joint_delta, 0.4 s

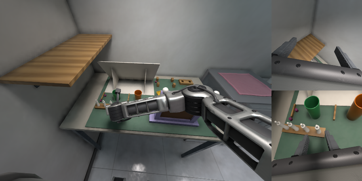R joints 68 -5 -107 87 -157 71 92, 436 145 102, 64 23 -73, 34 -94 0, 45. L joints 151 5 -112 37 -97 95 -131, 532 209 806, 73 50 -45, 57 -82 0, 110. Torso joints 480. Base. Head 5 46. Camera 120 7 574, 69 6 -72, 8 -100 0

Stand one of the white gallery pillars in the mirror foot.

R499444474441501550586500 L499498500496500500498500
